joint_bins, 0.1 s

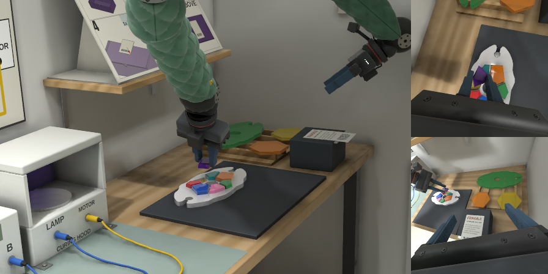R joints 105 -9 143 144 145 102 -156, 497 -382 188, 77 24 -59, 21 -97 -11, 110. L joints 92 21 -126 101 -104 27 -11, 728 -90 71, 14 -46 -88, -97 11 -21, 27. Torso joints 797. Camera 175 1313 578, 35 -89 -29, -93 -35 -4

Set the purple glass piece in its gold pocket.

126 129 129 127 129 128 127 255 124 130 131 124 135 131 106 0 132
